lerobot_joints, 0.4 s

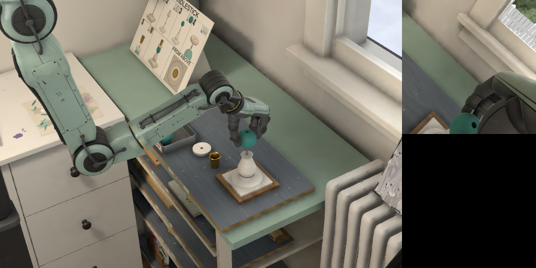R joints 9 6 107 12 -78 -20, 597 -23 197, 0 0 -100, 98 20 0, 45, tips 20 23 148, 31 87 150, 8 88 150, -13 52 68. Torso joints 839. Camera -182 -1265 1356, 36 70 -62, 87 -49 -5
{"j1.pos": 9.3, "j2.pos": 5.5, "j3.pos": 106.8, "j4.pos": 12.5, "j5.pos": -77.6, "j6.pos": -19.6, "grip.pos": 39, "thumb_x.pos": 20.2, "thumb_y.pos": 23.2, "thumb_z.pos": 148.4, "index_x.pos": 31.1, "index_y.pos": 87.4, "index_z.pos": 149.8, "middle_x.pos": 8.4, "middle_y.pos": 87.8, "middle_z.pos": 149.8, "ring_x.pos": -13.4, "ring_y.pos": 52.0, "ring_z.pos": 67.8, "t1.pos": 839.1}

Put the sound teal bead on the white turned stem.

{"j1.pos": 9.2, "j2.pos": 4.3, "j3.pos": 102.3, "j4.pos": 12.8, "j5.pos": -71.9, "j6.pos": -20.9, "grip.pos": 27, "thumb_x.pos": 20.5, "thumb_y.pos": 34.8, "thumb_z.pos": 146.7, "index_x.pos": 30.5, "index_y.pos": 81.0, "index_z.pos": 148.8, "middle_x.pos": 8.3, "middle_y.pos": 81.6, "middle_z.pos": 148.4, "ring_x.pos": -13.4, "ring_y.pos": 52.1, "ring_z.pos": 67.9, "t1.pos": 839.1}
